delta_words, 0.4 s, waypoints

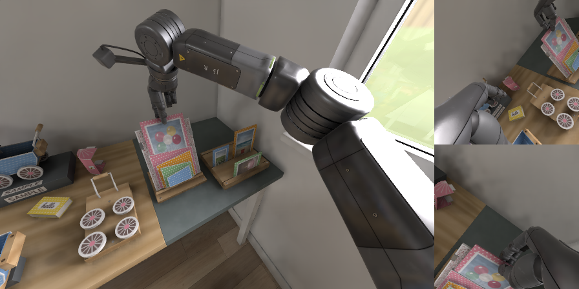R -154 234 404, 5 99 -10, -49 11 87, 0, tips 15 41 123, 24 51 125, 6 52 125, -11 43 56, -22 41 51. L -362 147 105, 0 100 0, 18 0 -98, 96, tips 15 12 123, 21 -106 124, 4 -106 125, -13 -107 122, -28 -104 102. Base. Head -11 29. Camera 1269, 2 63 78, 100 -3 0

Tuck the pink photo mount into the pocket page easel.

R right 1 open 1t500497500i499504500m500502500r500500500l500500500 L right 0 B500500500
